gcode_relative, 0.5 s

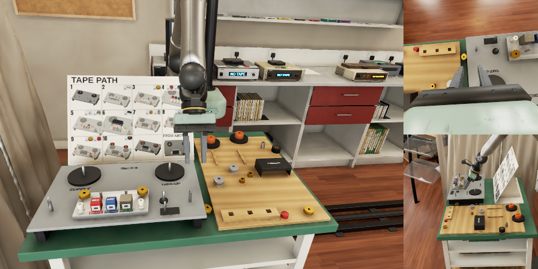R 641 -9 130, 52 0 -85, 0 -100 0, 33. Base. Camera 1234 -108 509, -88 17 -45, 16 99 5

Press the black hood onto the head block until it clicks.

G91 G1 X-39.7 Y110.5 Z-4.0 A0.0 B8.4 C-0.1 S33.0
